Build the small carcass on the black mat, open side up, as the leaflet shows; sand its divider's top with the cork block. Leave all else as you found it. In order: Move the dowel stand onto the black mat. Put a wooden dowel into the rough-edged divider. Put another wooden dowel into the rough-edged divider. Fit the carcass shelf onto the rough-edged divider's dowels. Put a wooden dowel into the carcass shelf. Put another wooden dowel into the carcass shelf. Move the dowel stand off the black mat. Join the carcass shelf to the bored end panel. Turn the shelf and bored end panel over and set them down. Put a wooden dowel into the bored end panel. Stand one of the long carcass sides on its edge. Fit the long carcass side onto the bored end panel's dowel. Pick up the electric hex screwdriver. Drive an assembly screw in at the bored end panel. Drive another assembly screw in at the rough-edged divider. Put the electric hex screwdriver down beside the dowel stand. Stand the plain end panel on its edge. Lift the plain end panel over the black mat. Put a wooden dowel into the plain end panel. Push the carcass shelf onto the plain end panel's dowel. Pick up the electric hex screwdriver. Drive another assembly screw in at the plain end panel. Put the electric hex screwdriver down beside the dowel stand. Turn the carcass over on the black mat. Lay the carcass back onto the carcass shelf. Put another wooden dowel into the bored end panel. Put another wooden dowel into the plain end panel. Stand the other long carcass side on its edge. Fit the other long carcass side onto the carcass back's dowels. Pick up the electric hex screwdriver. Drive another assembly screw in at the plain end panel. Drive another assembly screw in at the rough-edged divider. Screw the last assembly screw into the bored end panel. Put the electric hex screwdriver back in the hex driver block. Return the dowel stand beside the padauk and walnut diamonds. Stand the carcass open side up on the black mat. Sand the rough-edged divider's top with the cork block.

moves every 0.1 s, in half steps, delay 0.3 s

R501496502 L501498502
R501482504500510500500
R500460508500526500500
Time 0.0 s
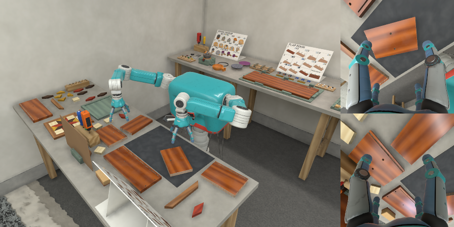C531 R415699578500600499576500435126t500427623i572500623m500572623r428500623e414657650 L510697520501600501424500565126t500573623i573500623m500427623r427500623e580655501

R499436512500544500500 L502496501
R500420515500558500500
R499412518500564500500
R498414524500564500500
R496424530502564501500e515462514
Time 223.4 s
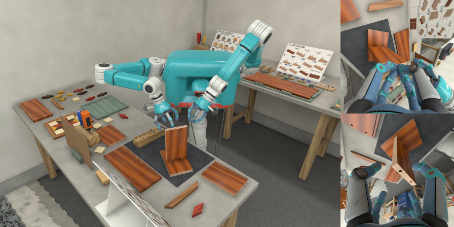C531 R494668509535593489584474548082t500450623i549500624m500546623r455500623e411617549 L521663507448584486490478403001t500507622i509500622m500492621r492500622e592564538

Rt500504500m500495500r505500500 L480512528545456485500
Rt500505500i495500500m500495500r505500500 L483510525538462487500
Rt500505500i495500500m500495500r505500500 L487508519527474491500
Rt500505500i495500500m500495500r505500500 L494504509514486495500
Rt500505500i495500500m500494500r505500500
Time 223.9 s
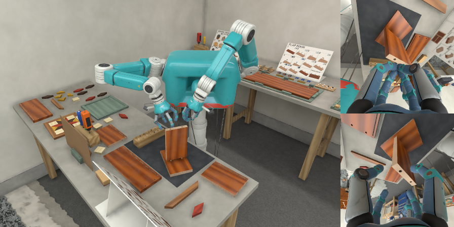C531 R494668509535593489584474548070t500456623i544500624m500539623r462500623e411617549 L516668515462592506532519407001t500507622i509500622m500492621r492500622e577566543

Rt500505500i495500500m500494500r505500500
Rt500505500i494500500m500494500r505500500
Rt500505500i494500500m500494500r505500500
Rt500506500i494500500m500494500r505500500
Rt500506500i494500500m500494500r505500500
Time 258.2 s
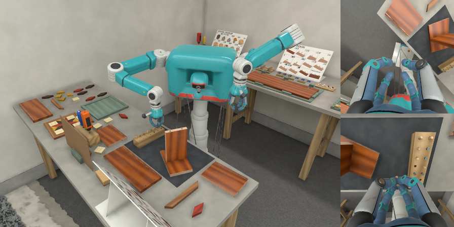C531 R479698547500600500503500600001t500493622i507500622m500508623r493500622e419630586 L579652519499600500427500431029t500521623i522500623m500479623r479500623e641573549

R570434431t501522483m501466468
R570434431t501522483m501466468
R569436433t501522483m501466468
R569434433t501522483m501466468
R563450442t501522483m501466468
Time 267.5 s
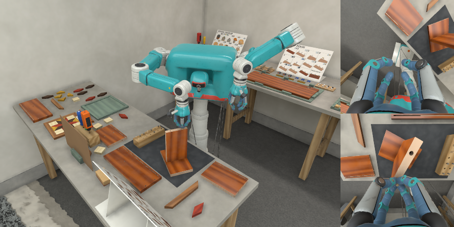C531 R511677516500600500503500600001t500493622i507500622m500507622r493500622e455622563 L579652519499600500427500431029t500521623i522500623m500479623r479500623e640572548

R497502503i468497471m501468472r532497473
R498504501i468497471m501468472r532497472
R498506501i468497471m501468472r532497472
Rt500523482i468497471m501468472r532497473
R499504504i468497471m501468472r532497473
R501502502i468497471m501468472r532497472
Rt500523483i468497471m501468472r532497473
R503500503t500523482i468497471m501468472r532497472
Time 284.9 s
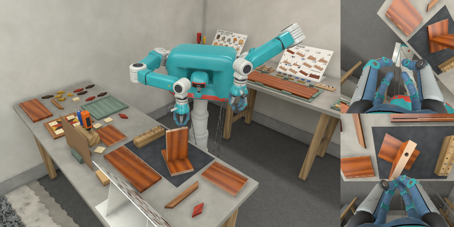C531 R507675520499600497503503600000t500499622i510500626m500509624r490500625e449622565 L579652519499600500427500431029t500521623i522500623m500479623r479500623e641572549

R429552573502502499500t500488502i506500499m500506500e422526552
R429552573t500494501i503500499 Le498496499
R429554575502500501500
R429552573502500501500
R430554571
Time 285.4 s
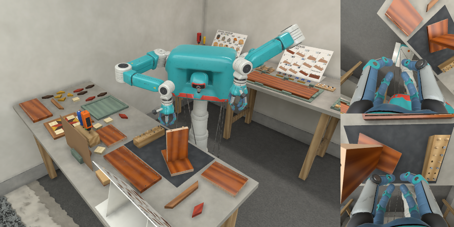C531 R487690539500600497504503600021t500483623i518500624m500518623r482500623e426628579 L579652519499600500427500431029t500521623i522500623m500479623r479500623e641573549

R430552571502500501500
R429552573
R432550569502500501500
R441544559
R455532546
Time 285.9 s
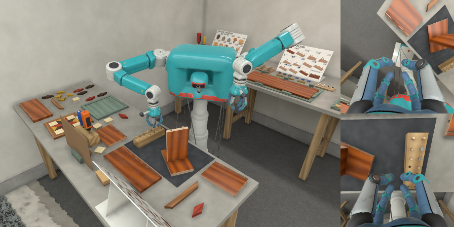C531 R467705559499600498504502600022t500482623i518500623m500518623r482500623e410633599 L579652519499600500427500431029t500521623i522500623m500479623r479500623e641572549

R475518526
R494504509
hold
hold
hold
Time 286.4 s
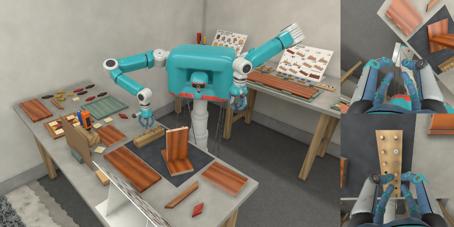C531 R457713569499600499504501600022t500482623i518500623m500518623r482500623e404633611 L579652520499600500427500431029t500521623i522500623m500479623r479500623e641572549

hold
R502524499
R506550500
R506550502
R502536501
R501518502
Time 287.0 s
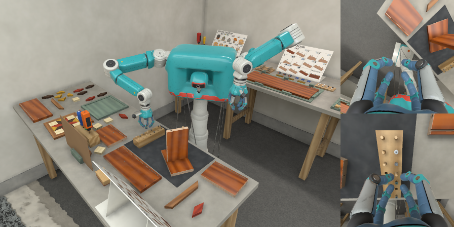C531 R458716568499600499504501600022t500482623i518500623m500518623r482500623e405637610 L579652520499600500427500431029t500521623i522500623m500479623r479500623e641572549

hold
hold
Rt500505500i496500500m500495500r504500500
Rt500506500i495500500r505500500
Rt500506500i495500500m500494500r505500500
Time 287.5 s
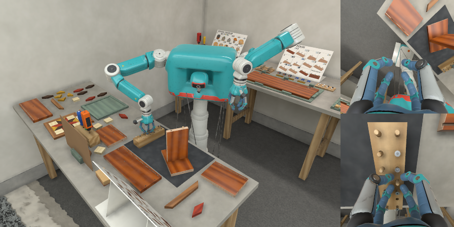C531 R458723568499600499504501600022t500482623i518500623m500518623r482500623e406640609 L579652519499600500427500431029t500521623i522500623m500479623r479500623e641572549

Rt500506500i495500500m500494500r506500500
Rt500506500i495500500m500494500r506500500
R500498500t500506500i495500500m500494500r506500500
Rt500506500i494500500m500499500r506500500
Rt500500499i494500499r506500499
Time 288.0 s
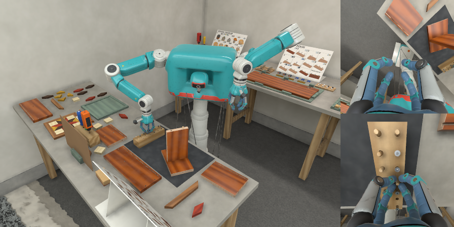C531 R458723569499600499504501600007t500491624i512500623m500511624r488500624e406640609 L579652519499600500427500431029t500521623i522500623m500479623r479500623e641572549

Rt500506496i493500496m500490495r508500496
Rt500516489i479500485m500475484r521500485
Rt500524483i469500474m500465472r531500473
Rt500523483i468500473m500465471r531500472
Rt500517488i474500481m500470478r524500481
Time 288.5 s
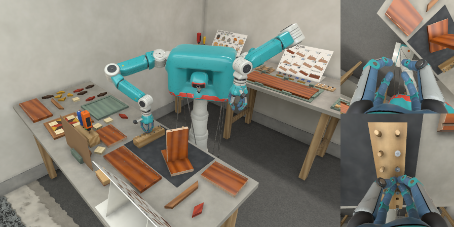C531 R458723568499600499504501600003t500494623i509500623m500510624r493500623e406640609 L579652519499600500427500431029t500521623i522500623m500479623r479500623e641572549

Rt500517489r524500482
hold
Rt500517489
Ri474501481r524501482
Ri474501481r524501482
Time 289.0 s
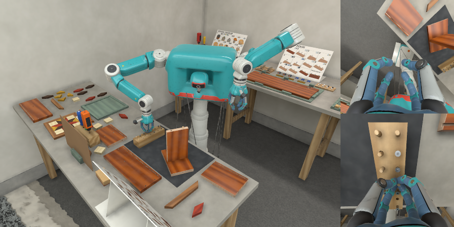C531 R458723568499600499504501600001t500495623i508500623m500510624r494500622e406640609 L579652519499600500427500431029t500521623i522500623m500479623r479500623e641572549

Ri474501481r524501482
Rt500518488i473501479m500468476r525501481
Rt500520485i470501475m500465472r528501477
Rt500522483i468501472m500463468r531501473
Rt500517489i474501481m500470478r524501483
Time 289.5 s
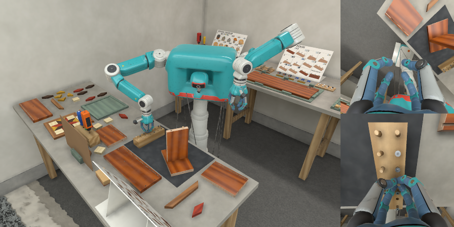C531 R458723568499600499504501600001t500495623i508500623m500510624r494500622e406640609 L579652519499600500427500431029t500521623i522500623m500479623r479500623e641572549

Ri475501481r524501482
Rt500518488i473501479m501468476r525501480
Rt500520485i470501475m501465471r528501476
Rt500522483i468501472m500463468r531501473
Rt500521484i469502473m501464469r529502475
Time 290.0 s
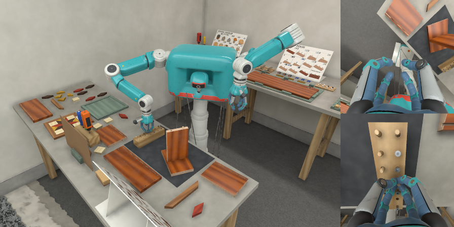C531 R458723568499600499504501600001t500495623i508500623m500510624r494500623e406640609 L579652519499600500427500431029t500521623i522500623m500479623r479500623e641572549

R499496502t500516489i475502481m501470478r524502482
R499486502i475502481m501470478r524502482
R499468502i475502481m501469477r524502483
R502444499i475502481r524502482
R511428482i475502481m501469476r524502482
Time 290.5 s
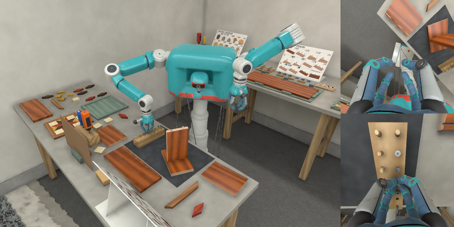C531 R458722568499600499504501600001t500495622i508500623m500510624r494500622e406640609 L579652519499600500427500431029t500521623i522500623m500479623r479500623e641572549

R531426452i475502481m501469476r524503482
R549430430502500499500i475503481m501469476r524503482
R554434421i475503481m501469476r524503482
R554434421i475503481m501469476r524503482
R554434421i475503481m501469476r524503482
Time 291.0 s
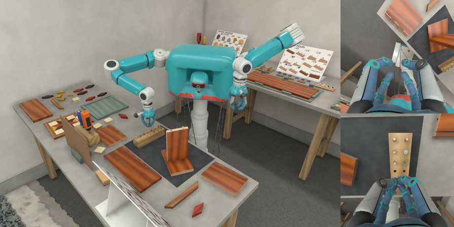C531 R464705559499600500504500600001t500495622i508500623m500510624r494500623e408632601 L579652520499600500427500431029t500521623i522500623m500479623r479500623e641572549

R554434421t500516490i475503481m501469476r524503482
R554434421i475503481m501469476r524503482
R556434420i475503481m501468476r524503482
R556434421i475503481m501468476r524503482
R554434421i474503481m501468476r524504482
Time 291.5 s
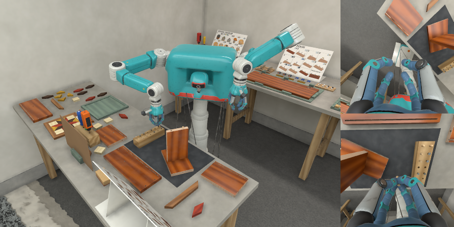C531 R479687537500600500504500600001t500495623i508500623m500510624r494500623e422627582 L579652519499600500427500431029t500521623i522500623m500479623r479500623e641572549

R554434421i474503480m501468475r524504482e576464454
R547446430i474504480m501468475r524504482
R535476451i474504480m501468475r524504482
R522498473499500498500i474504480m501468475r524504482
R507502487i474504480m501468475r524504482
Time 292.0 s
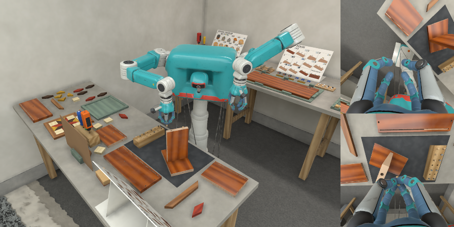C531 R494671515500600500504500600001t500495623i508500623m500510624r494500623e443619567 L579652519499600500427500431029t500521623i522500623m500479623r479500623e641572549

R501500498i474504481m501468475r524504483
Rt500515490i474504481m501468475r524504483
Ri474504481m501468475r524504483
R501500502499500502500i474504480m501468474r524504482
R503506503i474504480m501467474r523504482
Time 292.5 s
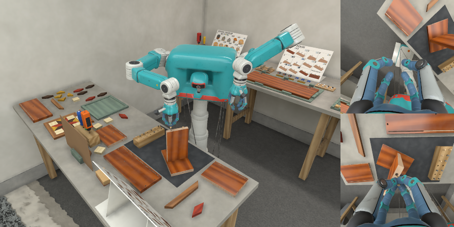C531 R496671511501600500504500600001t500495623i508500623m500510624r494500623e447620565 L579652519499600500427500431029t500521623i522500623m500479623r479500623e641572549

R505512503i474504480m501467474r523504482
R503512503i474504480m501467474r523504482
R501510502i474504480m501467474r523504483
R499510502i474504480m501467474r523504483
R499510502i474504480m501467474r523504483
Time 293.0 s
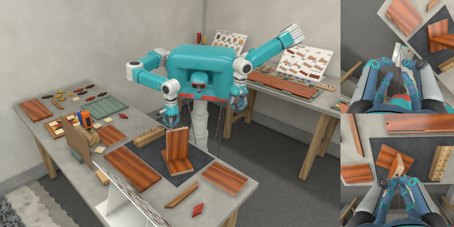C531 R497673512500600500504500600001t500495623i508500623m500510624r494500622e448621565 L579652519499600500427500431029t500521623i522500623m500479623r479500623e641572549

R501510502i474504480m501467474r523504483
R501510502t501516489i472504478m501466472r525504481
Rt501519487i470504474m501464468r528504478
R500506506t501521484i467504470m501462464r530504474
Rt501522484i466503469m501462464r531504473
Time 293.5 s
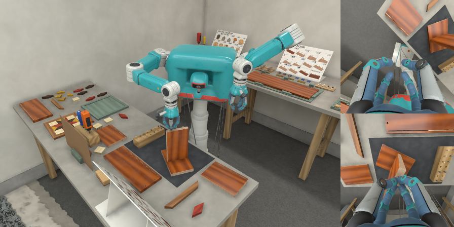C531 R497676511500600500504500600001t500495623i508500623m500509624r494500622e448622565 L579652519499600500427500431029t500521623i522500623m500479623r479500623e641572549

Ri466504469m501462465r531504472
Ri467504470m501462465r531504473
Ri467504470m501462465r531504473
R500506506i467504470m501462465r531504473
R498508506i466504470m501462465r531504473
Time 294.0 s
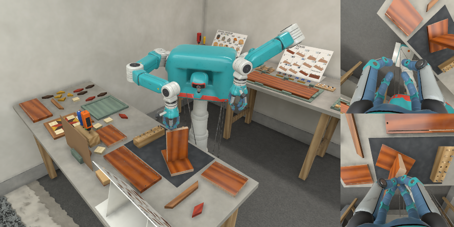C531 R497676511500600499504500600001t500495623i508500622m500509623r494500622e448622565 L579652519499600500427500431029t500521623i522500623m500479623r479500623e641572549

R498512506i466504469m501462465r531504473
Rt501521484i467504469m501462465r531504473
R498508506t501521484i467504469m501462465r531504473
R498502506t501521484i467504470m501462465r531504473
R498498506t500514492i477502484m501474482r521502486
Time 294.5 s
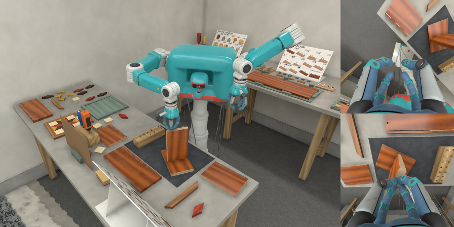C531 R497676511500600499504501600001t500495623i508500622m500509623r494500622e448623565 L579652519499600500427500431029t500521623i522500623m500479623r479500623e641572549

Rt500502499i496501498m500495498r504501498
Rt500499500i501500500m500501500r499500500
Rt500498500i502500500m500502500r498500500
Rt500497499i503500499m500503499r497500499
Rt500494499i505500499m500505499r495500499
